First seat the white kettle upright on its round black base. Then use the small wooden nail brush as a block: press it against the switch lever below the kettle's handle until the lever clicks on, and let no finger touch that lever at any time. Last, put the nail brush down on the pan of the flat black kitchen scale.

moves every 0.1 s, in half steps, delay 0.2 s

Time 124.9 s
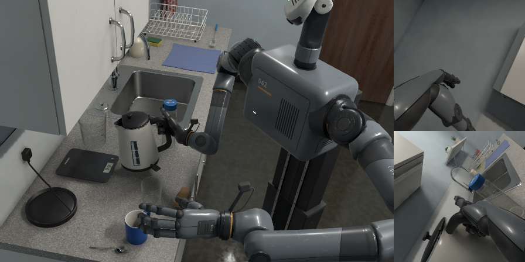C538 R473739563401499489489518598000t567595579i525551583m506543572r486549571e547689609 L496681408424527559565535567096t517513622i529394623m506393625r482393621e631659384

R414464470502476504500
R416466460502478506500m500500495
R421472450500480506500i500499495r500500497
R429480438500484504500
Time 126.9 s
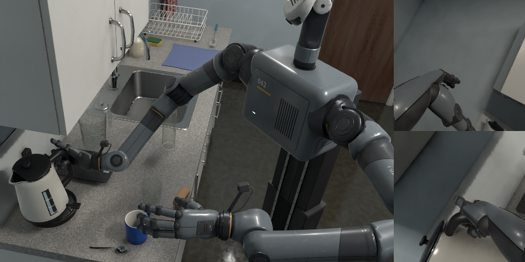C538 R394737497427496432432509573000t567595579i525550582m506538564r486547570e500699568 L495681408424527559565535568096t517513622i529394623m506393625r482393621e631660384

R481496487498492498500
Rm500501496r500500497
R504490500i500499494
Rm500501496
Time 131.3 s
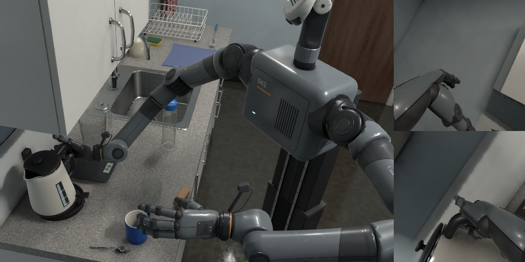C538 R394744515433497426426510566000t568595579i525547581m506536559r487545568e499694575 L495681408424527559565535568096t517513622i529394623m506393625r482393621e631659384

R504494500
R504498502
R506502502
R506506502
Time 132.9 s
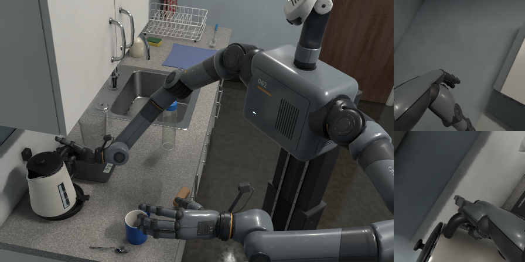C538 R394748517433495426426510566000t568595579i525546580m506536559r487545568e499696573 L495681407424527559565535568096t517513622i529394623m506393625r482393621e631660384

R505496512i500500494
R502498508
hold
Ri500500494
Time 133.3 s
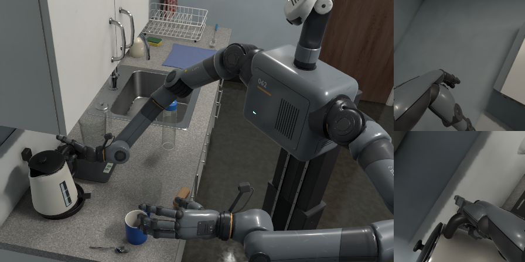C538 R395748519433495426426510566000t568595579i525546580m506536559r487545568e499695574 L495681408424527559565535568096t517513622i529394623m506393625r482393621e631659384

Rr500501496
hold
R502496506
R502496508
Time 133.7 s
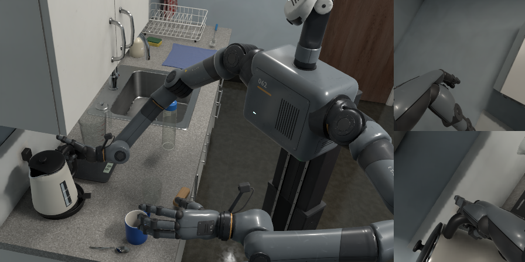C538 R395748519433495426426510566000t568595579i525546579m506536559r487544568e499695574 L495681408424527559565535568096t517513622i529394623m506393625r482393621e631660384

R503496512r500501496
R501494516i500500494
R501494518
R501496518r500501496
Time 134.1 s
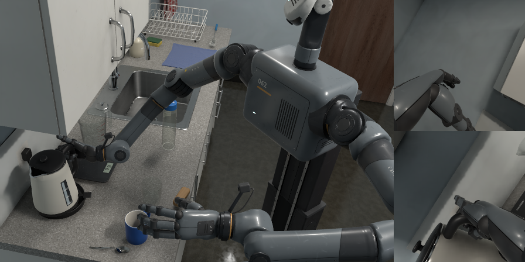C538 R395748520433495426426510566000t568595579i525546579m506536559r487544568e499695575 L495681408424527559565535568096t517513622i529394623m506393625r482393621e631659384

R501496514i500500494
R501494510
Rr500501496
R502496504i500500494
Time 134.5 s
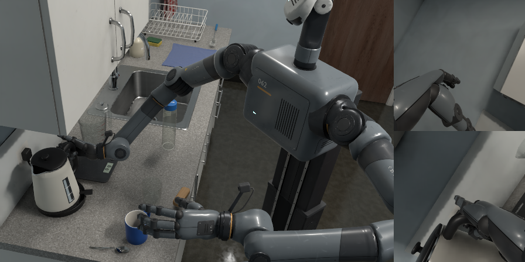C538 R394748523433495426426510566000t568595579i525545579m506536559r487544567e499694576 L495681408424527559565535568096t517513622i529394623m506393625r482393621e631659384

hold
hold
Rr500501496
R504494504502500502500
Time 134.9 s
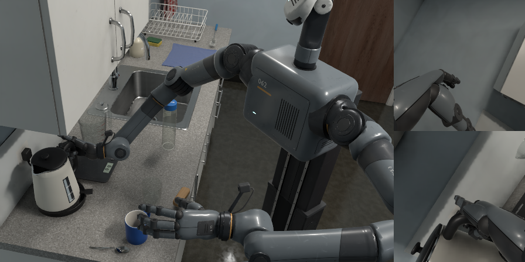C538 R394748523433495426426510566000t568595579i525545579m506536558r487543567e499694576 L495681408424527559565535568096t517513622i529394623m506393625r482393621e631659384

R508494504502500504500
R510494501502500506500
R510494501502500508500
R510494501502500508500
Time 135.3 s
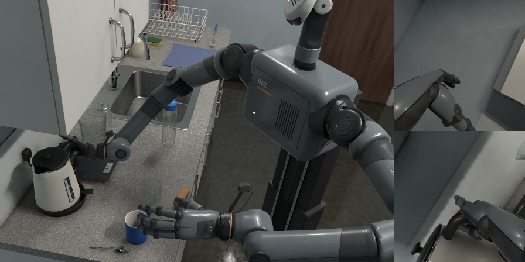C538 R395748524434493426425508566000t568595579i525545579m506536558r487543567e499694576 L495681408424527559565535568096t517513622i529394623m506393625r482393621e631659384

R508494502502500506500r500501496
R506496502502500506500
hold
Ri500500494r500501496
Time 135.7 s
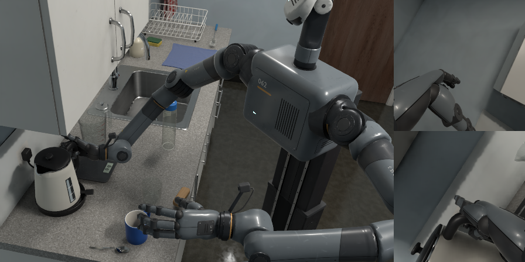C538 R396748524434490426425503566000t568595579i525545579m506536558r487543567e500695575 L495681408424527559565535568096t517513622i529394623m506393625r482393621e631659384

hold
hold
R506494502502502502500
R510494503502504502500
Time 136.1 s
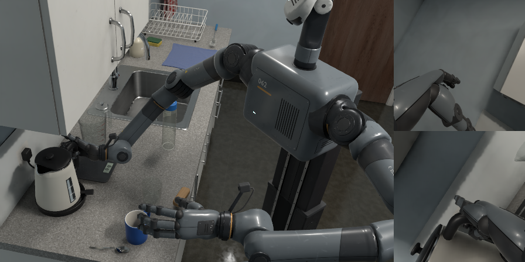C538 R396748524434490426425503566000t568595579i525545579m506536558r487542566e500696574 L495681408424527559565535568096t517513622i529394623m506393625r482393621e631659384

R512496503500508500500
R514496505500510500500
R516496505502512502500r500501496
R516494505502512502500
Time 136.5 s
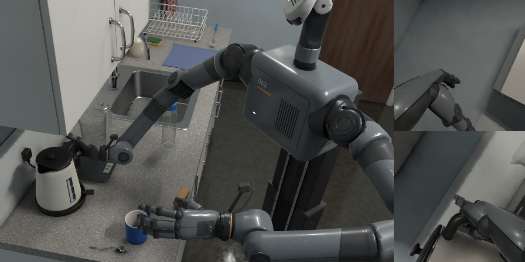C538 R397748524431490429428503570000t568595579i525545579m506536558r487542566e501697575 L495681408424527559565535568096t517513622i529394623m506393625r482393621e632659384

R516494505502512500500i500500494
R514496507502510500500
R514496505500508500500
R512496505500508500500
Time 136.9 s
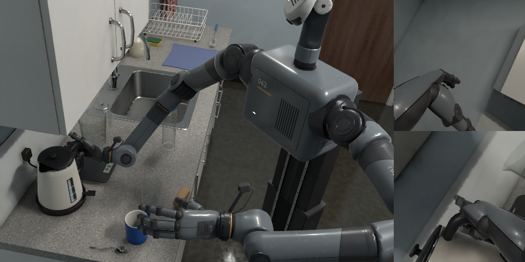C538 R400748525425490435434502576000t568595578i525544579m506535558r487542566e503698576 L495681407424527559565535568096t517513622i529394623m506393625r482393621e632659384

hold
hold
R504496504502500498500r500501496
hold
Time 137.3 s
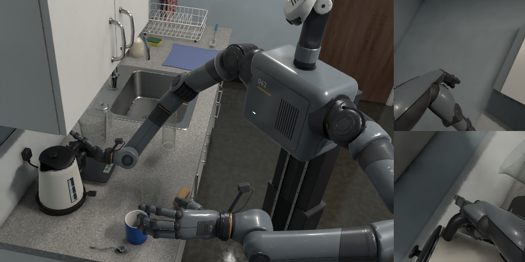C538 R401748526422489438438502578000t568595579i525544579m506535558r487542566e505700576 L495681408424527559565535568096t517513622i529394623m506393625r482393621e631659384

hold
R504496502502500496500
R502496502500500494500
R500496502500500492500
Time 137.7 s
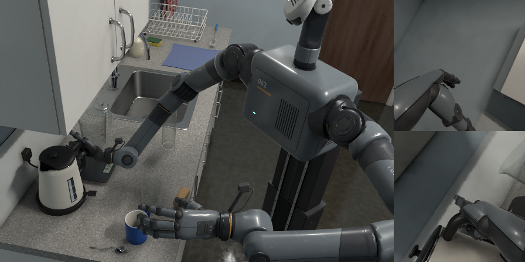C538 R401748526422489438437502578000t568595578i525544579m506535558r487542566e505700576 L495681408424527559565535567096t517513622i529394623m506393625r482393621e631659384

R498498502499500490500
R496498502499500488500
R496498502499500488500
R498498504497500490500
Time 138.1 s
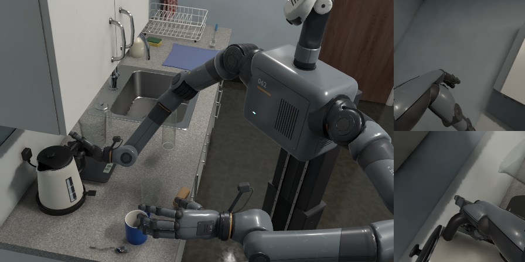C538 R399748526422493438438507578000t568595579i525544579m506535558r487542566e504699577 L495681408424527559565535568096t517513622i529394623m506393625r482393621e631659384

R498500508495500490500
R498500508495500490500
R500498506498500492500
hold
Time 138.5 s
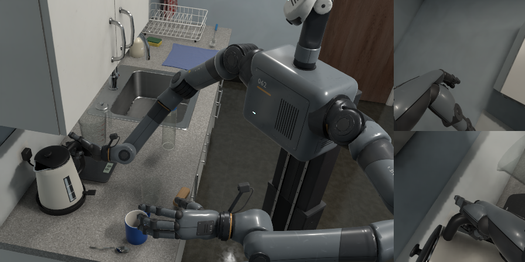C538 R398749527421495438438512578000t568595579i525544579m506535558r487542566e504698578 L495681408424527559565535568096t517513622i529394623m506393625r482393621e631659384

hold
hold
R502496502500498496500
R498496502500496496500
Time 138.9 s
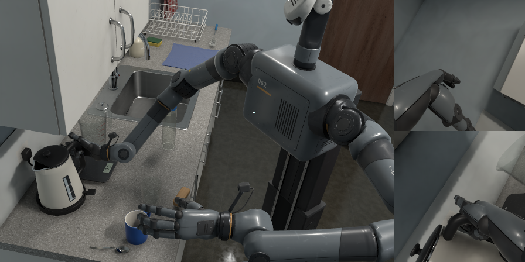C538 R397749527421496438439514578000t568595579i525544579m506535558r487542566e504698578 L495681408424527559565535568096t517513622i529394623m506393625r482393621e631659384

R494496502500492498500
R490496503500488498500
R486496503500486498500
R486496505500488498500
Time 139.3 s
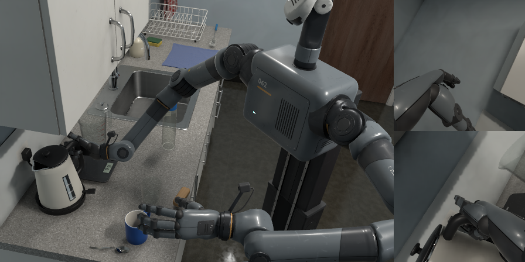C538 R396750528424497435436514575000t568595579i525544579m506535558r487542566e503697578 L495681408424527559565535567096t517513622i529394623m506393625r482393621e631659384

R486498505500488498500
R486498505500490498500
R488498507500494498500
R490498507500496498500
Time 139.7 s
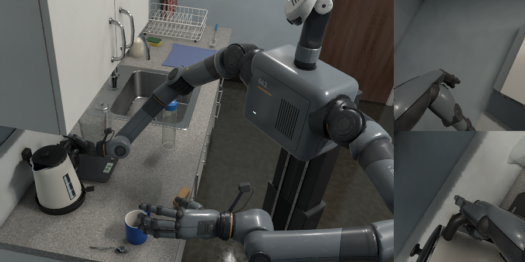C538 R393750528430497429429514569000t568595579i525544579m506535558r487542566e501694578 L496681408424527559565535568096t517513622i529394623m506393625r482393621e631659384

R494500506r500501496
R494500504
R498498502i500500494
Rr500501496
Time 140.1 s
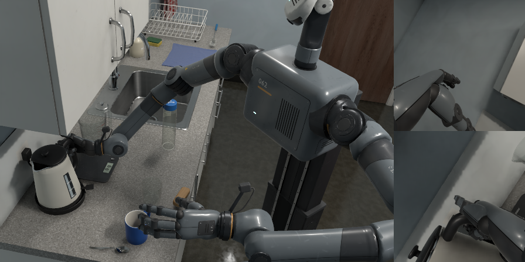C538 R391750529432496427427514567000t568595579i524544579m506535558r487542566e499694576 L496681408424527559565535568096t517513622i529394623m506393625r482393621e632659384

hold
hold
R500498502500498498500
R502496504502496500500
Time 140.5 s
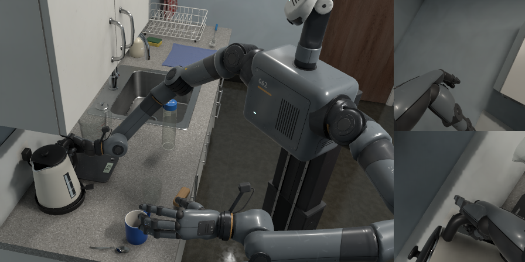C538 R391750529432496427427514567000t568595579i524544578m506535558r487542565e499694576 L496681408424527559565535568096t517513622i529394623m506393625r482393621e631659384

R502496506502496502500
R502496508502494502500i500500493
R505498510502492502500
R503500514500494502500
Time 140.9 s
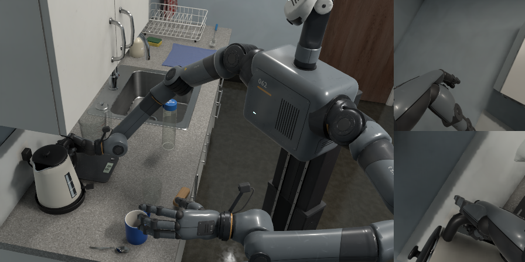C538 R391750530434495425425512565000t568595579i524544579m506535558r487542565e498693576 L495681408424527559565535568096t517513622i529394623m506393625r482393621e632660384

R503502514498496500500
R503504512498498500500
R501504510498500500500
R502504508498500498500
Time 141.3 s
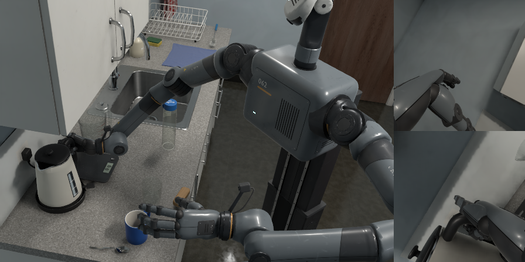C538 R391751532437492423422511562000t568595578i524544578m506535558r487542565e498693574 L495681408424527559565535568096t517513622i529394623m506393625r482393621e631660384

hold
Rr500501496
hold
hold
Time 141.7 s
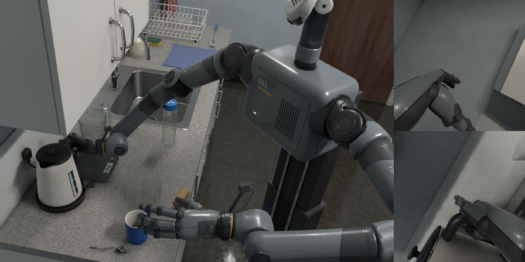C538 R391751533437491423422511562000t568595578i524543578m506535557r487542565e498694573 L496681408424527559565535568096t517513622i529394623m506393625r482393621e631659384

R502500500
R502500498500504498500
R504500492502508498500
R505500484502510498500
